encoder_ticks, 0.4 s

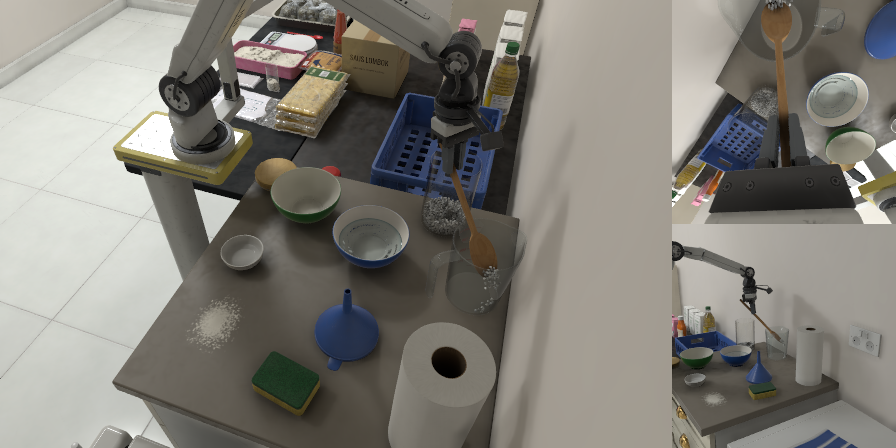R joints 3 28 84 -4 61 -139, 638 -34 236, 12 -6 -99, -66 -75 -4, 11. Camera 668 -714 769, -23 65 -72, 94 33 0
2077,2372,2998,2007,2739,464,11

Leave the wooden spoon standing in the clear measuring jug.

2141,2560,2721,2115,2983,372,0
